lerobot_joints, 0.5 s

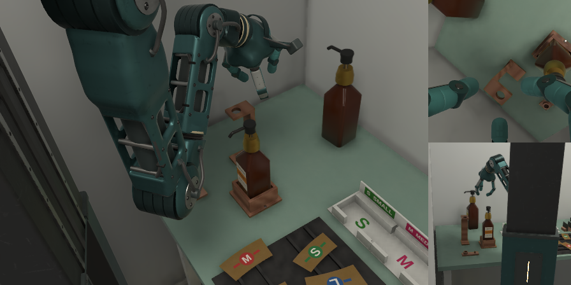R joints -58 -4 142 -23 -82 -153, 308 269 320, 23 27 -93, -87 -37 -33, 50, tips 0 -33 152, 29 17 152, -29 17 152. Torso joints 838. Base. Camera 125 -483 872, 7 73 -68, 97 -19 -11
{"j1.pos": -57.9, "j2.pos": -3.7, "j3.pos": 142.3, "j4.pos": -22.9, "j5.pos": -82.5, "j6.pos": -152.5, "grip.pos": 34, "thumb_x.pos": 0.0, "thumb_y.pos": -33.1, "thumb_z.pos": 152.1, "index_x.pos": 28.9, "index_y.pos": 16.7, "index_z.pos": 152.3, "middle_x.pos": -28.6, "middle_y.pos": 16.5, "middle_z.pos": 152.2, "t1.pos": 837.6, "forward.pos": 0.0, "left.pos": 0.0, "turn_left.pos": 0.0}

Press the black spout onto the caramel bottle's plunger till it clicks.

{"done": true}
